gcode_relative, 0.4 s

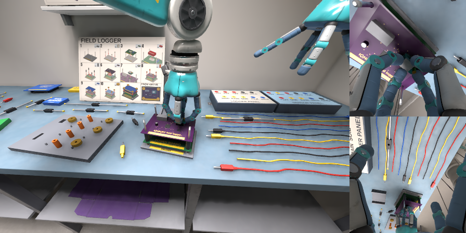R 469 -302 206, -1 13 -99, -81 58 9, 116, tips 0 -65 123, 95 0 110, 0 65 123, -96 0 108. L 428 -15 82, 0 2 -100, 97 -26 0, 12, tips 0 14 123, 17 0 123, 0 -11 122, -19 0 122. Base. Head 0 34. Camera 164 0 267, 82 0 -57, 0 -100 0

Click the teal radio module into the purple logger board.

T1 G91 G1 X0.0 Y0.0 Z0.0 A0.0 B0.0 C0.0 S115.9
T2 G91 G1 X0.0 Y0.0 Z0.0 A0.0 B0.0 C0.0 S21.0
T2 M100 (thumb) 0.0 8.4 1.3
T2 M100 (index) 8.5 0.0 1.3
T2 M100 (middle) 0.0 -7.6 1.5
T2 M100 (ring) -8.7 0.0 1.6
